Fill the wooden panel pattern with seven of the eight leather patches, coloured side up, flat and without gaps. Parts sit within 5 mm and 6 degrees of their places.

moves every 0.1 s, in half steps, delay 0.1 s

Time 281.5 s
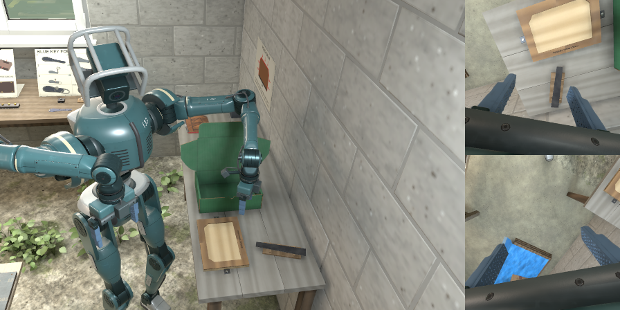C536 R435704440500600500562500578110e360647445 L531752518500600500533501594077e526685592

L570580543501484498497
L567578541500484500500
L562572537500486500500
L551558529500490500500
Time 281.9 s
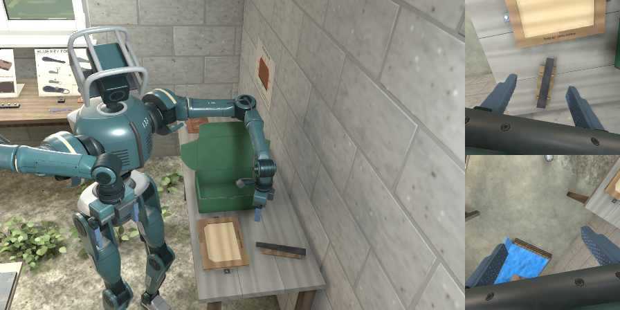C536 R435704440500600500562500578110e360647445 L546768527500600500522500597074e527693596

L535538519498492499500
L517520511
L506506505e501494498
Le501490496
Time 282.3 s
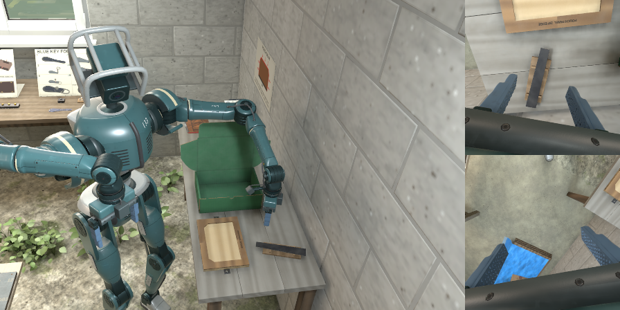C536 R435704440500600500562500578110e360647445 L554778532500600500516501599074e527698597

hold
hold
hold
hold
L507526498500500500490
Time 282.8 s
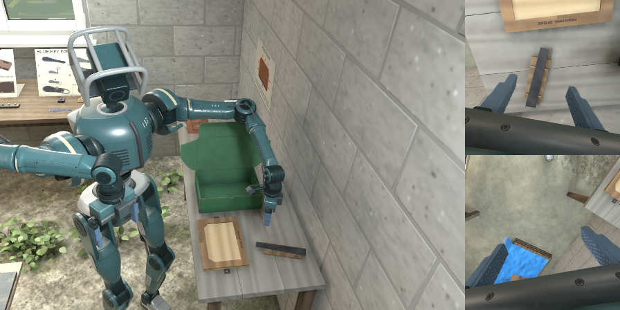C536 R435704440500600500562500578110e360647445 L554778532500600500516500599074e527697597

L516554495500498500472
L524580495
L526590495501498498482
L526596495
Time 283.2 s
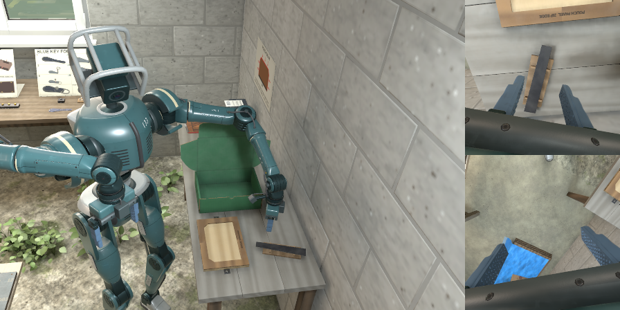C536 R435704440500600500562500578110e360647445 L558790531499600500515500599049e527702592

L524590495
L515572497
L507552500
L503526500
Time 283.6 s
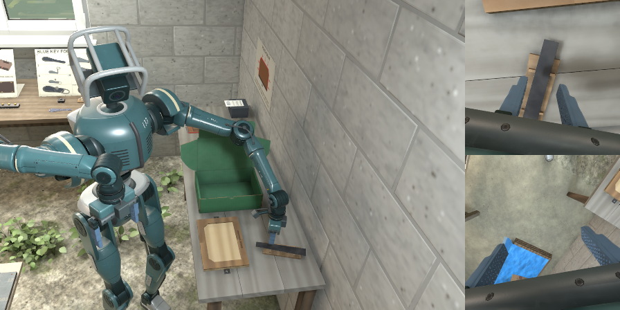C536 R435704440500600500562500578110e360647445 L562807530500600500515500599044e525714583

hold
hold
L500500500500498500500
hold
L500504500
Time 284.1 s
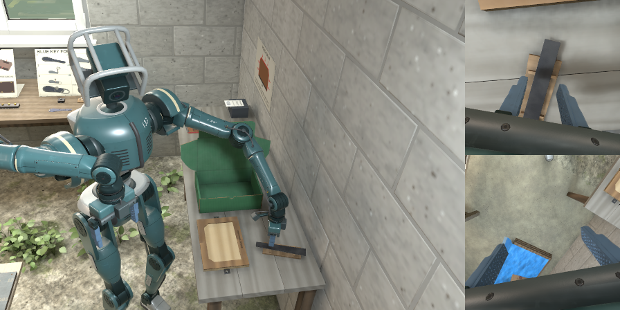C536 R435704440500600500562500578110e360647445 L562809530500600500514500599044e524716582

L500516500
L500530500
L498534499
L498530499
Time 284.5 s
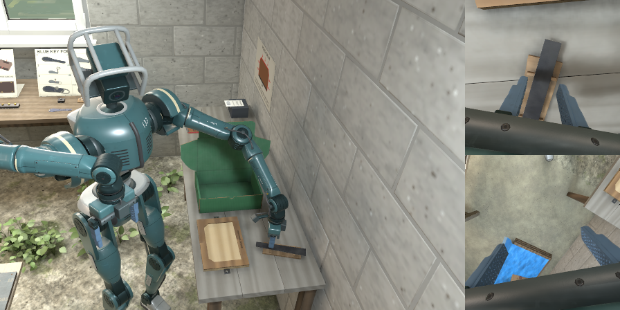C536 R435704440500600500562500578110e360647445 L562812530500600500514500599044e523719581

L499524502
L500520500
L502512501
L500506500
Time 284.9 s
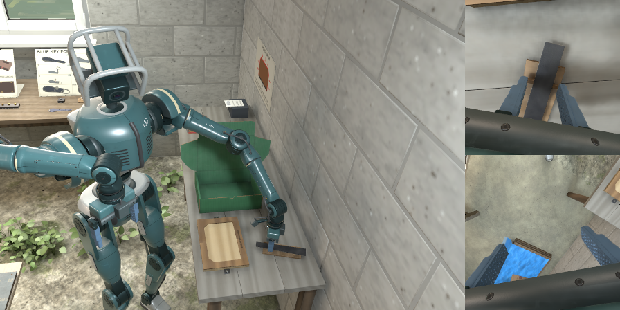C536 R435704440500600500562500578110e360647445 L562818530500600500514500599044e521723578

L500502500
hold
hold
L500500500500500500479
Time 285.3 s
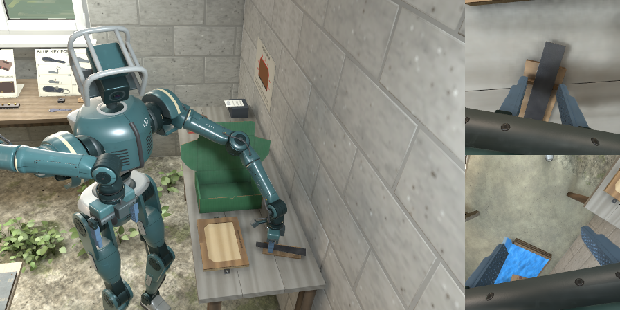C536 R435704440500600500562500578110e360647445 L562819530500600500514500599044e521723578

hold
hold
hold
hold
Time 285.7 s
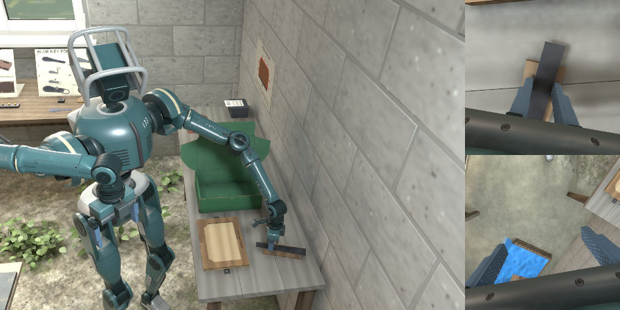C536 R435704440500600500562500578110e360647445 L562819530500600500514500599028e521723578

hold
L500496500500500500495
L500476500
L500452500
L502444501
L499454502
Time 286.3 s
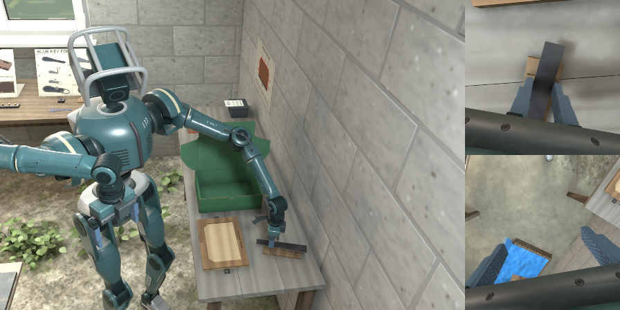C536 R435704440500600500562500578110e360647445 L562812530500600500514500599028e523720580

L500472500
hold
hold
hold
L474500505500520500500
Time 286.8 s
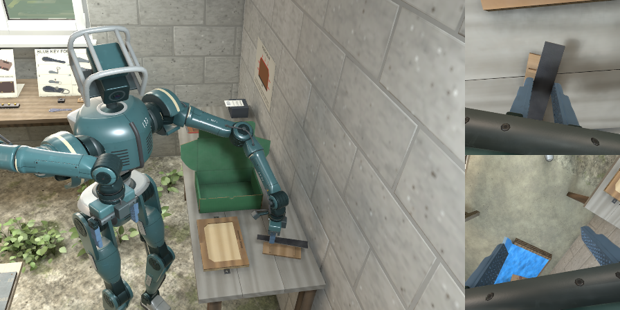C536 R435704440500600500562500578110e360647445 L562807530500600500514500599028e524715583

L448500513500542500500
L430500520500556500500e506476548
L423502522499562502500e506476542
L419502527499566502500
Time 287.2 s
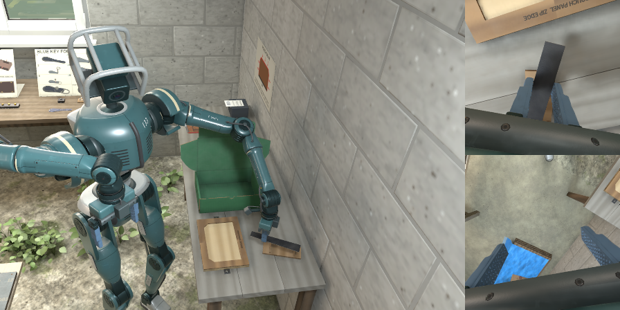C536 R435704440500600500562500578110e360647445 L553807532501600500538499592028e525713589

L422502533499566502500
L427500537499564502500
L427500543502564501500
L429502547500566500500
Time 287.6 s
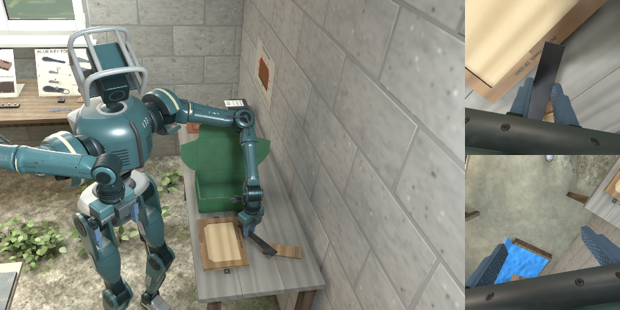C536 R435704440500600500562500578110e360647445 L537808539500600499577500564028e526709599

L436504544499564502500
L447516537499552502500
L462528527500536500500
L478538516502520501500
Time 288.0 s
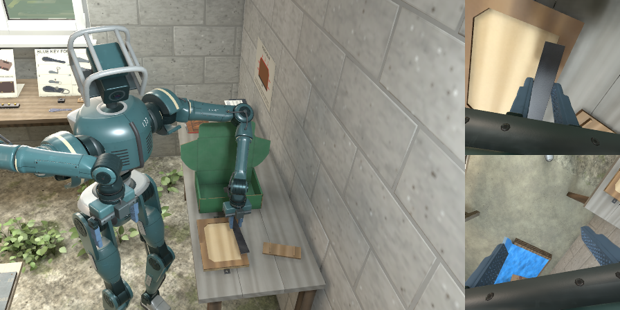C536 R435704440500600500562500578110e360647445 L524809548500600499597500525028e525708607

L491536506
L498522503
L499508502
L500500500498500499500
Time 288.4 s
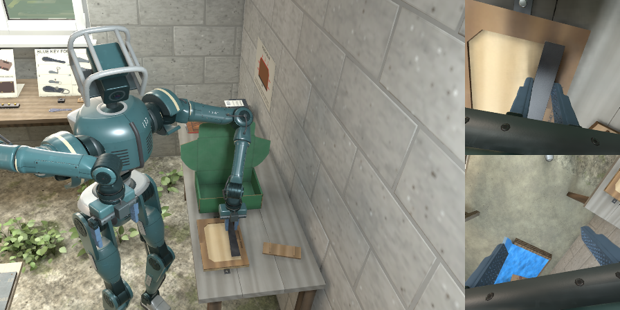C536 R435704440500600500562500578110e360647445 L521816550499600500599501516028e524711606

hold
hold
L502504497
L505508494
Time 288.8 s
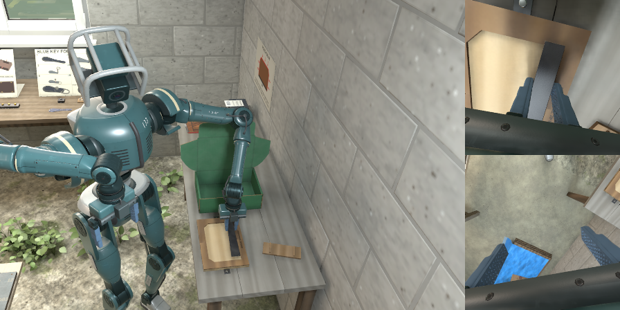C536 R435704440500600500562500578110e360647445 L521816550500600499599500516028e524711606

L504512491
L503512492
L501510496
L501506498
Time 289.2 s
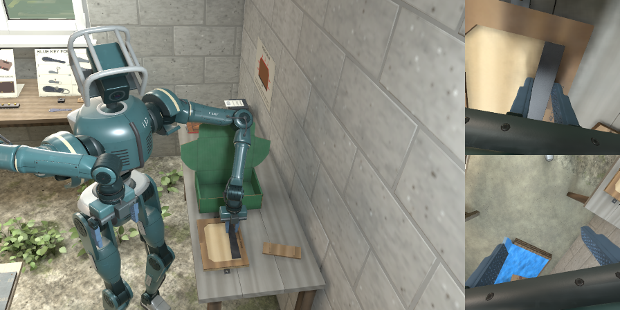C536 R435704440500600500562500578110e360647445 L521818549500600499599500516028e525712604

L501504498
hold
L500502500
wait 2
L500502500500500500510
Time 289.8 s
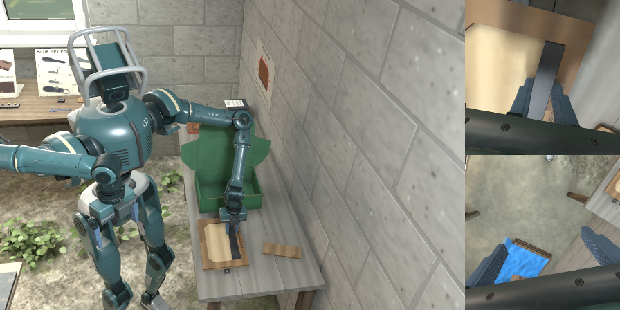C536 R435704440500600500562500578110e360647445 L522819548500600499599500516028e524713603

L500502500500500500506
hold
hold
L500502500500500497500
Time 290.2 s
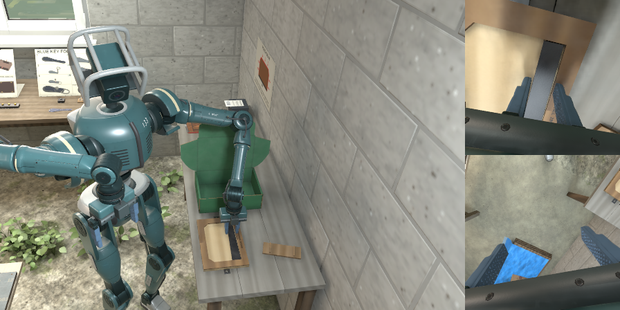C536 R435704440500600500562500578110e360647445 L521819548500600499599500516034e524713603

L500504500501500488500
L500502500501500486500
L500502500
L503502500e502494494
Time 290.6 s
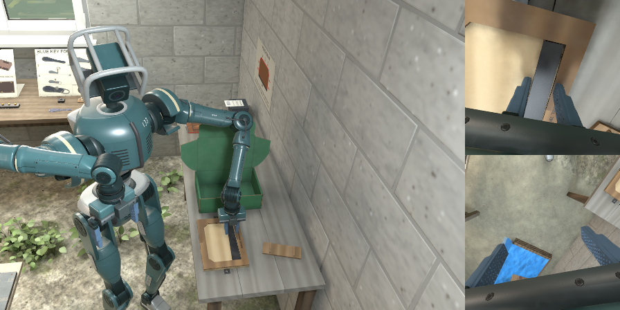C536 R435704440500600500562500578110e360647445 L522819548507600500598493516034e525713603

L509502502
L510502503
hold
L502500501
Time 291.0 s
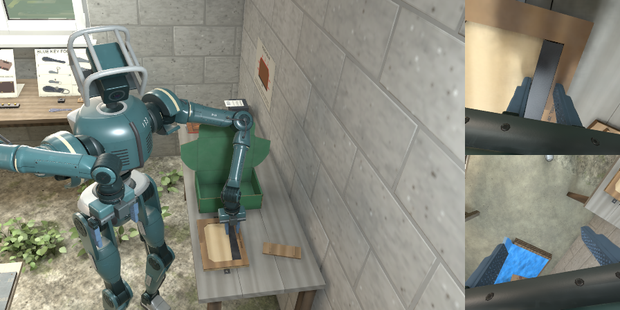C536 R435704440500600500562500578110e360647445 L522819548507600500598493516034e525713602

L499500502
L497484500500500503509
L496458499500500507500
L497440498498500509511
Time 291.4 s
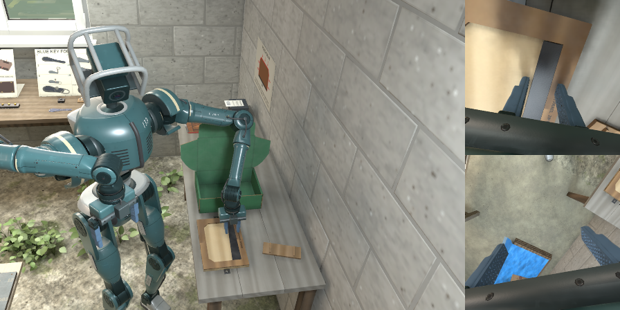C536 R435704440500600500562500578110e360647445 L522817548506600500599494516043e525712602

L497442500498500509500
L498460499500500507500
L498482499
L498496499
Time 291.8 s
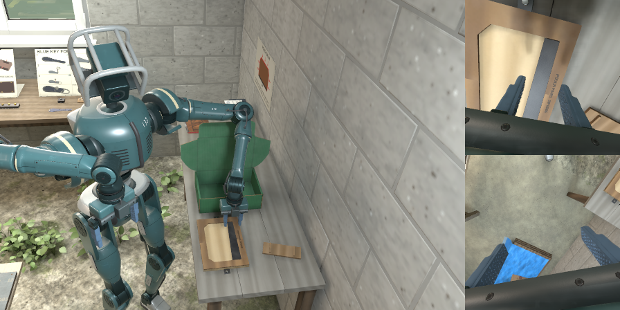C536 R435704440500600500562500578110e360647445 L522807548501600499599500516050e525706608

hold
hold
L503486512500484500500
L506470525500466500500
L512448544499448502500
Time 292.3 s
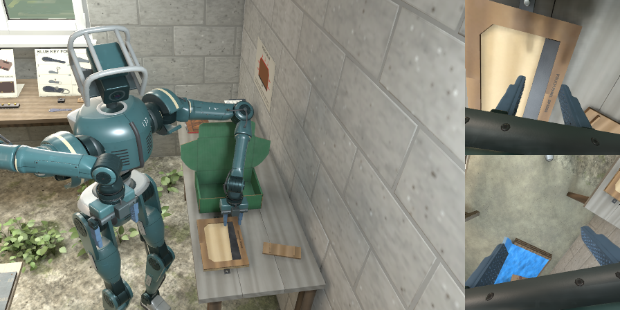C536 R435704440500600500562500578110e360647445 L522806549500600499598500520050e525705609

L518430559499436502500
L522420567499430502500
L522418567499430502500
L524416568500428503500
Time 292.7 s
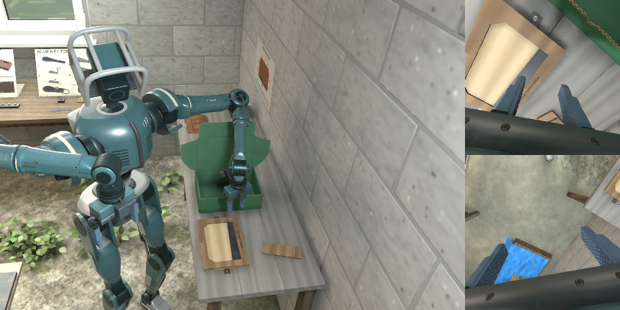C536 R435704440500600500562500578110e360647445 L525792561500600498580501559050e519700626

L522414570499426504500
L524414571498426503500
L524414571498428503500
L525416569496430505500
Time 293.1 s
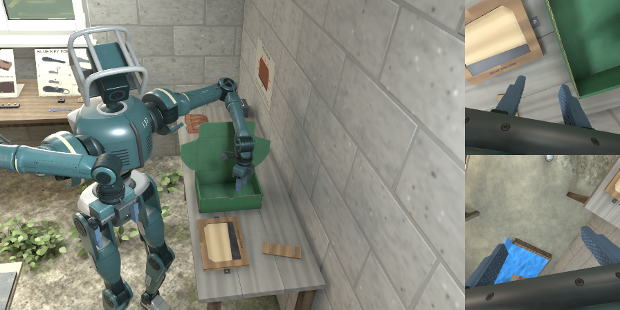C536 R435704440500600500562500578110e360647445 L530774575500600496538504592050e506697645

L526414568496430505500
L526414568495428506500e444520538
L527412571495428506503
L525414569494430505500
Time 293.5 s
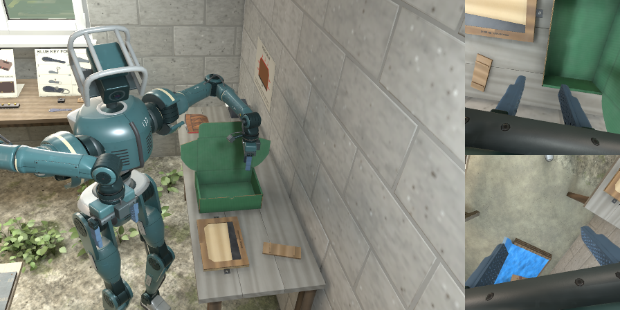C536 R435704440500600500562500578110e360647445 L535756590499600492487508599050e493700656

L525414569494430505500
L526414568494430505500
L525414569491428506500
L524418571489428504500
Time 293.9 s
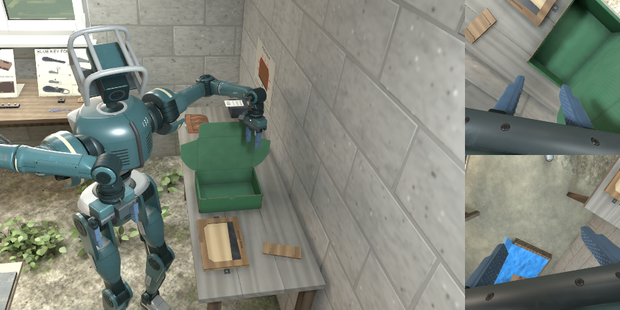C536 R435704440500600500562500578110e360647445 L540737605501599486439512579053e485703660

L525420577489428504503
L525434592494430508500e486482509
L524452607497432510500e480464513
Re502500501 L521476621501430516500e478454513
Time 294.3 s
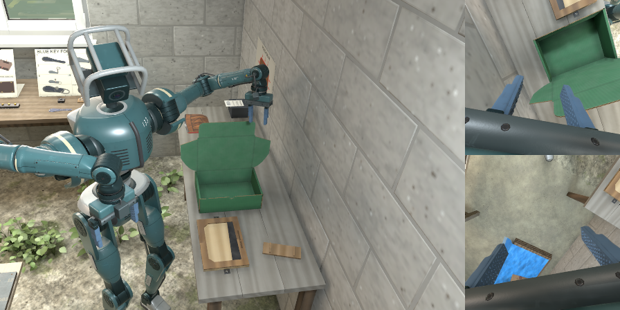C536 R435704440500600500562500578110e360647445 L545721622506598480408513537056e482702662

Re500500500 L515500622505432519503e478452509
L511526614507430518500e473450509
L508544599508430513500e471454508
L503558585507430508500e466470509
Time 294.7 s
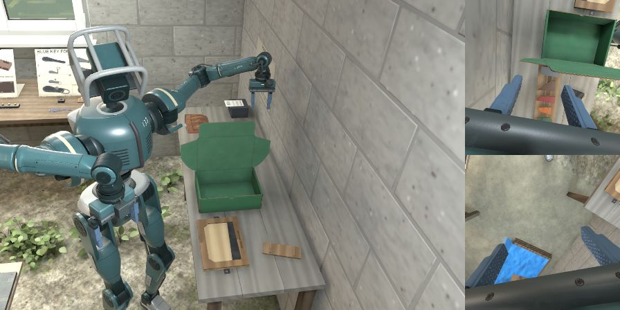C536 R435704440500600500562500578110e360647445 L548720646502599483401500487059e478693664

L498568572506428505500e468488509
L494578561504428501500e464500511
L492586554503428500500e470504510
L490594546502428497500e468506509
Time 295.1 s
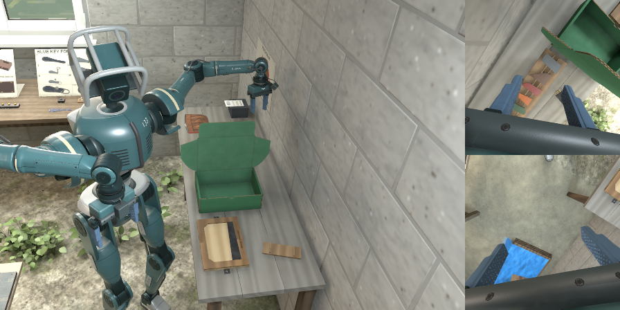C536 R435704440500600500562500578110e360647445 L548734662505599489421497439059e471689666

L490602543502430497500e472508507
L489606534502438497500e484514505
L492602527501450496500
L495584516501468496500
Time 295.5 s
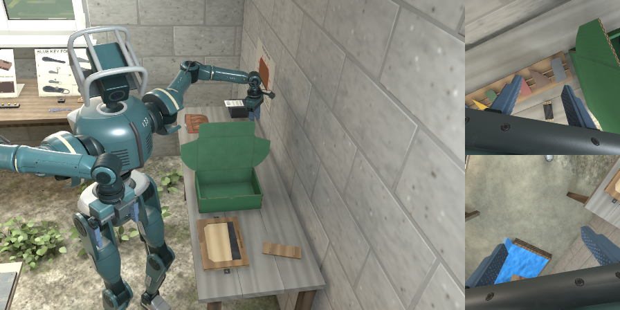C536 R435704440500600500562500578110e360647445 L546754671511599494459499409059e466691668

L497558508501484498500
L499530502
hold
L500500500500500500500
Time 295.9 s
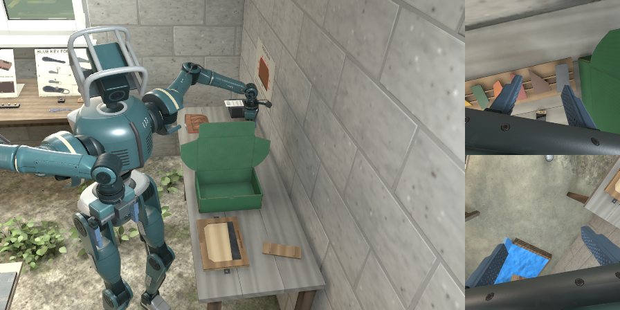C536 R435704440500600500562500578110e360647445 L546768673513599496474500403059e467692668

hold
B500500501
B498501511
B495504528
B491507545
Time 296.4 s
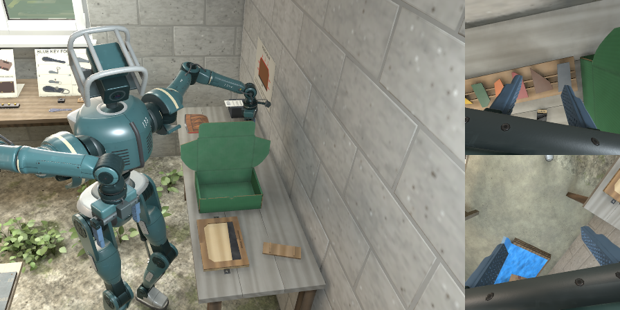C536 R437704440500600500561500580110e361647445 L543768676513599497476500403059e466692668

B489508556
B489508556
B491507547
L500498497 B494504530
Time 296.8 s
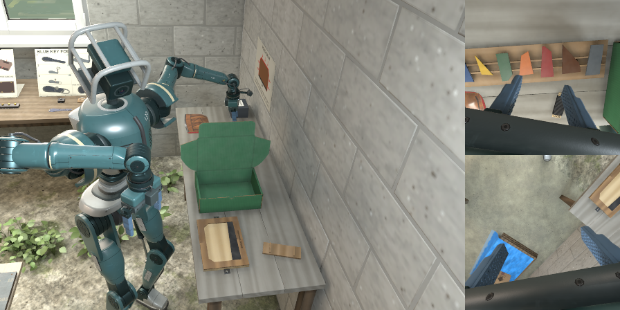C536 R453704453500600500548500588110e376647445 L521768702514599499491500400059e447692681

hold
hold
hold
hold
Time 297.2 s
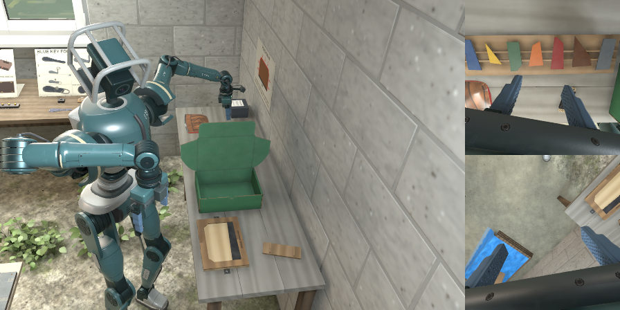C536 R456704455500600500545500590110e382647445 L516768706514599499494500400059e439692685

hold
hold
hold
L504526491500496503500
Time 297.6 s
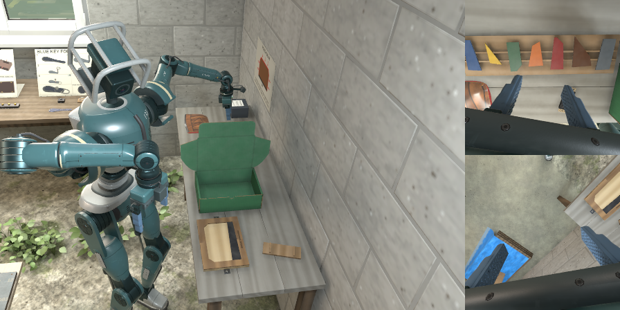C536 R456704455500600500545500590110e382647445 L516768706514599499494500400059e440692685

L512554481501490506497
L519578475501486508500
L521590469500484510497
L522598464500484510500
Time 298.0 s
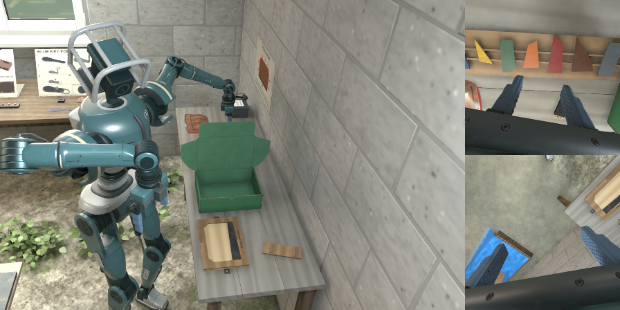C536 R456704455500600500545500590110e382647445 L519780702509600501502500400054e446693684

L523598467500484510500
L520594470500484510500
L518588473498486509500
L511570483499490504500
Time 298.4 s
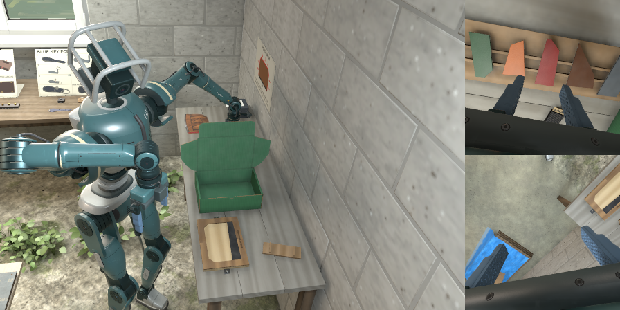C536 R456704455500600500545500590110e382647445 L523800695501600500513500401054e464697680

L505552494
L501526498
hold
L500500500
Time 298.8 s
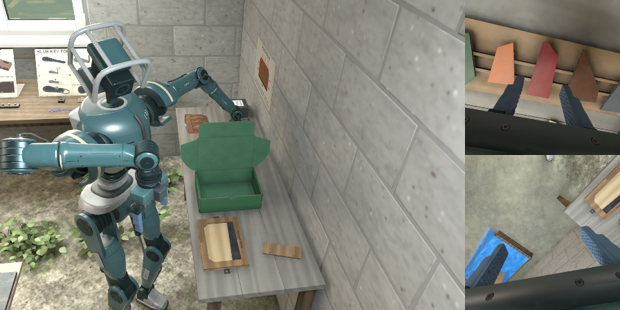C536 R456704455500600500545500590110e382647445 L524810694500600500516500401054e476701675

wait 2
L501516498
L501532498500502500500
L501536498e525522481
L500532500e515522487
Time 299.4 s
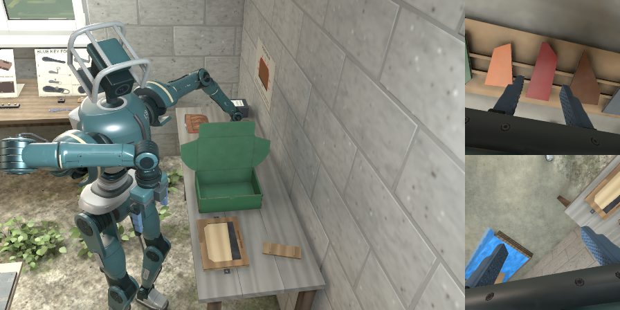C536 R456704455500600500545500590110e382647445 L525813693500600500516500401054e479702674

L497526500e512522491
L500520500
L501512498
L500506500
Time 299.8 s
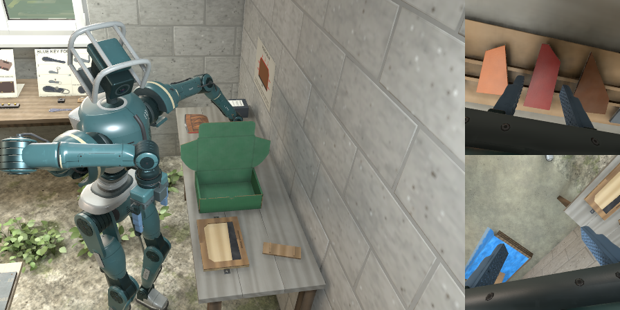C536 R456704455500600500545500590110e382647445 L525819693500600500515500401054e481706671

hold
hold
L500500500499500502479
hold
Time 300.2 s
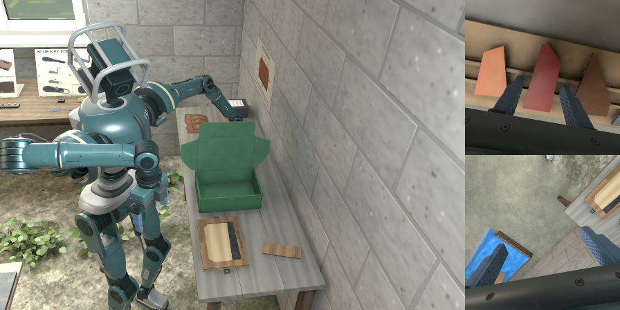C536 R456704455500600500545500590110e382647445 L525819693500600500515500401054e482707671

hold
hold
hold
hold
L500496500503500500495
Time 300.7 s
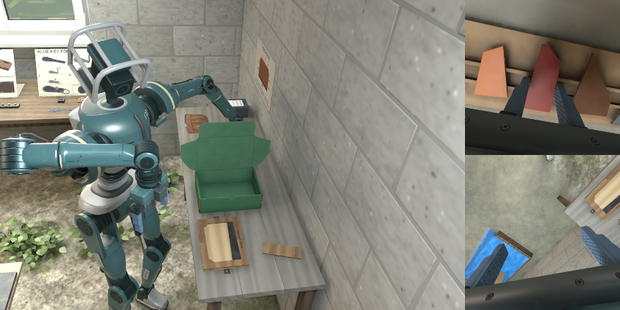C536 R456704455500600500545500590110e382647445 L525819693500600499515499401038e482707671

L500474500
L501452498500500500500
L500446500
L500456500
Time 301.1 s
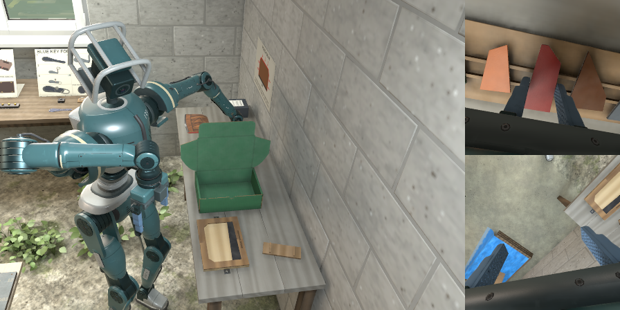C536 R456704455500600500545500590110e382647445 L525814693500600501515501401038e479703673

L500474500
hold
hold
hold
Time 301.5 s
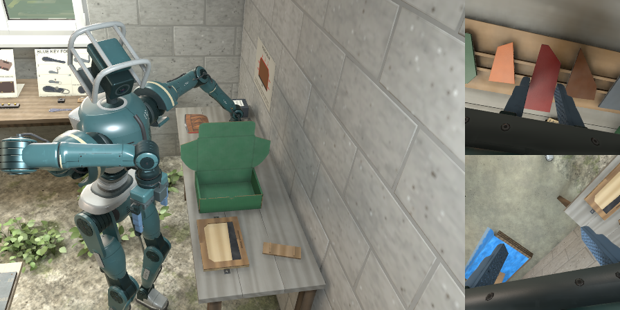C536 R456704455500600500545500590110e382647445 L525808693500600500515500401038e475700676

L500470497500508500500
L500436493500518500500
L500402487503526500500
L499384482503532500500
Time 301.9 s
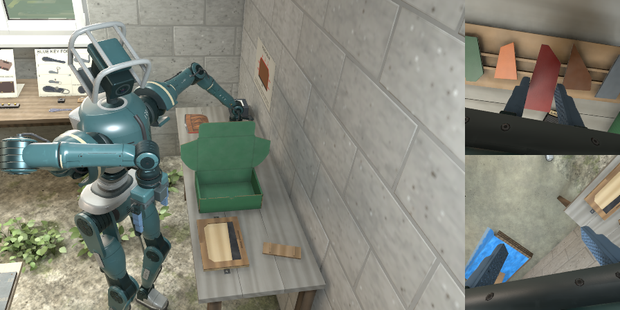C536 R456704455500600500545500590110e382647445 L525799692500600501507501400038e470697678

L500370477503534500500
L499368474503536500500
L500368470503536500500
L498368466503538500500e452482506
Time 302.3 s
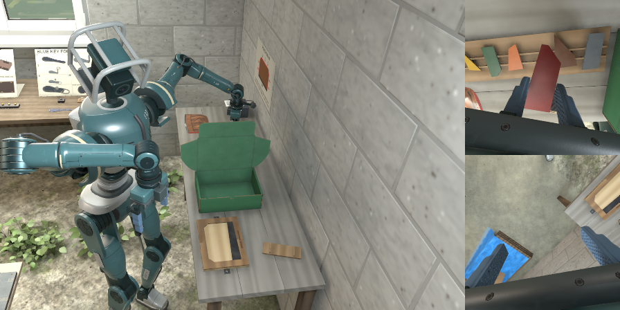C536 R456704455500600500545500590110e382647445 L524772688502600504482504402038e455689683

L497372460503538500500e459486504
L497372455501538498500e470490503
L496374449501538498500e484492501
L498378446501536498500e496494499
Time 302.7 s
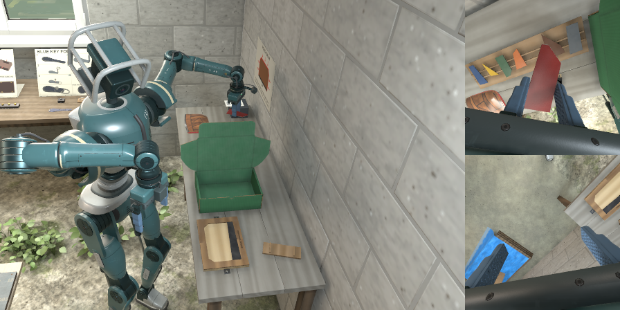C536 R456704455500600500545500590110e382647445 L523745680505600506457508410038e447686684

L498386446501534498500e508498499
L497396448501532498500e516504499
L498422456500524500500e518504499
L500448467500518500500e515492497
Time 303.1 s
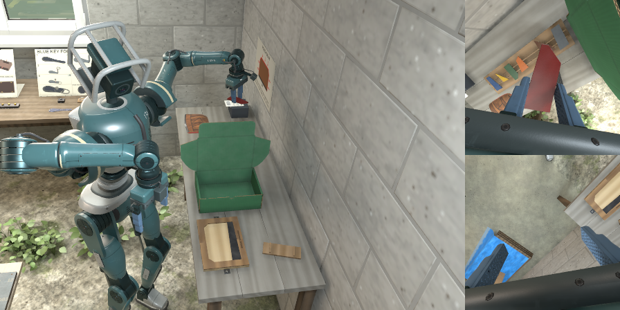C536 R456704455500600500545500590110e382647445 L522721669509599507437511423038e447685684

L499476482
hold
hold
L502500501
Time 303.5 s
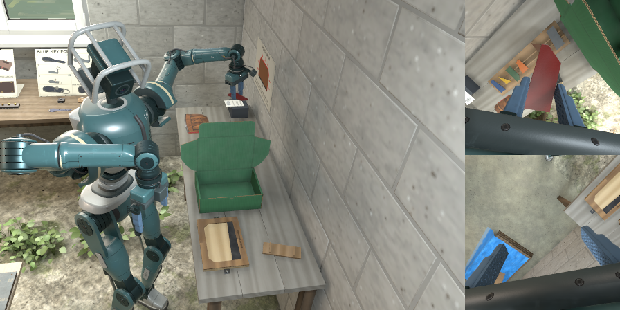C536 R456704455500600500545500590110e382647445 L522717666509599507433511426038e449684683

hold
hold
B503496495
B508488486
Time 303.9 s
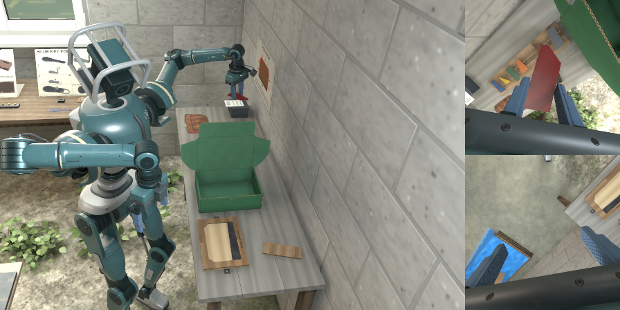C536 R456704455500600500545500589110e382647445 L522716666509599506433511426038e449684683

B514480476
B518473468
L499498494 B521469463
B523466460
